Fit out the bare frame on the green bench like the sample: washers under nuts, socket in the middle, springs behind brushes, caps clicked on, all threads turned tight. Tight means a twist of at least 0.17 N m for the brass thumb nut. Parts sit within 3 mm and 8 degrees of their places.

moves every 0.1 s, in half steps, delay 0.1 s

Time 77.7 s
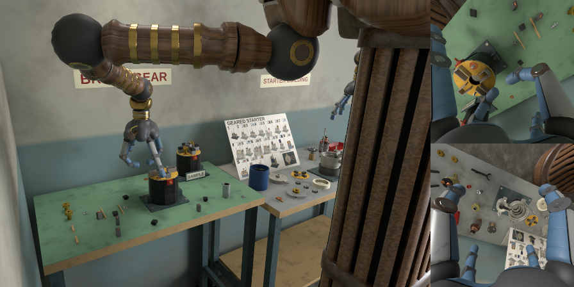C518 R677579618500600500402500483195t500390679i609500679m500609679r391500679e738544541 L437608508498600496420496441028t500523663i643500660m500476663r359500662e435500410

L443510534478582500500e496498591
L445516535478580497500e500506589
L445520535479578495500r497500497e503510592
L451528529480570494500r497500497e505524581
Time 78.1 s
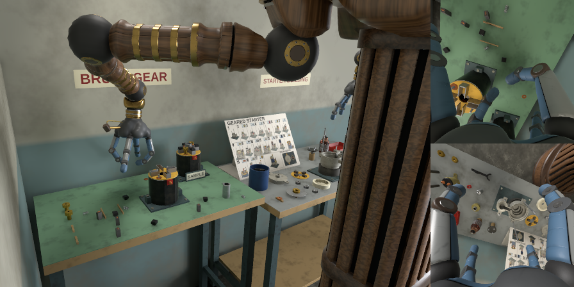C518 R677579618500600500402500483195t500390679i609500679m500609679r391500679e738544541 L425611515494598482400493499028t500523663i646500658m500476663r361500663e435499429

L458534522483556493500r497500497e509528569
L473538511491534496500
L488536504496514499500r495500496
L497526498
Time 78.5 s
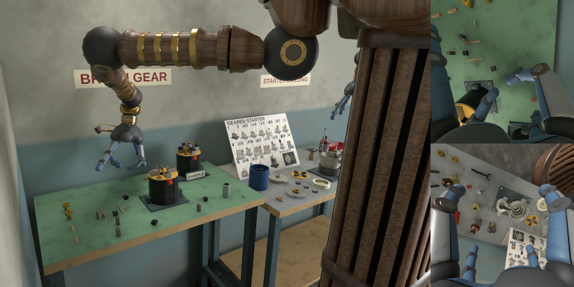C518 R677579618500600500402500483195t500390679i609500679m500609679r391500679e738544541 L417618519491596474406501534028t500523663i646500658m500476663r363500665e436504443

L501514498
Lr495500496
Lr495500496
L499500497
